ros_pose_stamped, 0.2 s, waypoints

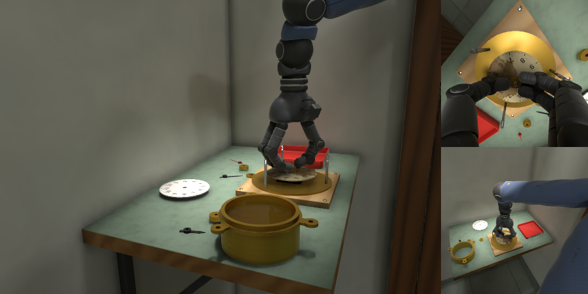R 683 -17 47, 0 0 -100, -1 100 0, 13, tips 0 -19 158, 15 16 160, -15 17 161. Base. Camera 41 374 279, 92 -31 -23, -33 -94 -3
pose: {position: {x: 0.6828, y: -0.0174, z: 0.0466}, orientation: {x: 0.004, y: -1.000, z: -0.001, w: 0.000}}
gripper: {position: 0.0131}
thumb: {thumb_x: 0.0000, thumb_y: -0.0187, thumb_z: 0.1582}
index: {index_x: 0.0152, index_y: 0.0164, index_z: 0.1604}
middle: {middle_x: -0.0152, middle_y: 0.0174, middle_z: 0.1606}
base: {forward: 0.0000, left: 0.0000, turn_left: 0.000}

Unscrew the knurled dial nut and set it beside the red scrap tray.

pose: {position: {x: 0.6828, y: -0.0181, z: 0.0463}, orientation: {x: 0.220, y: -0.975, z: -0.002, w: 0.001}}
gripper: {position: 0.0000}
thumb: {thumb_x: 0.0000, thumb_y: -0.0096, thumb_z: 0.1530}
index: {index_x: 0.0152, index_y: 0.0081, index_z: 0.1564}
middle: {middle_x: -0.0152, middle_y: 0.0083, middle_z: 0.1565}
